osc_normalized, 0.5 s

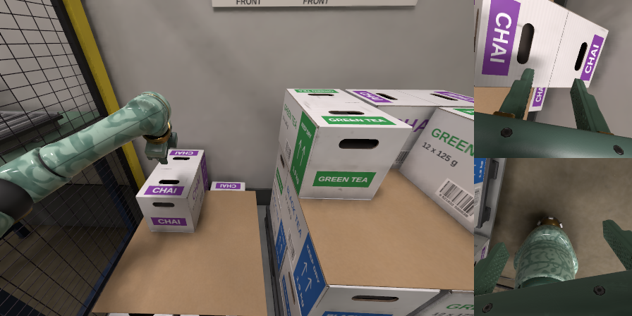R 273 -449 590, 0 1 -100, -65 -76 0, 110. L 689 389 534, 45 34 -83, 80 26 54, 44. Base. Head 17 33. Camera 291 26 838, 80 25 -55, 29 -96 0

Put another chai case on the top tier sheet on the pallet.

[0.000, 0.000, 0.000, 0.000, 0.000, 0.000, -1.00, 0.089, 0.126, -0.501, 0.019, 0.011, -0.078, 0.20, 0.000, 0.000, 0.000, 0.000, 0.000]
